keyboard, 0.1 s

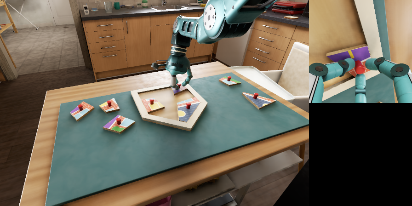R 104 389 700, 14 95 29, 48 -32 82, 22, tips 0 -20 152, 16 9 152, -17 10 153. Base. Camera 436, -1 58 82, 100 1 0

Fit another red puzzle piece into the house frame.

> d1 r9 s1 z8 thumb 0 1 0
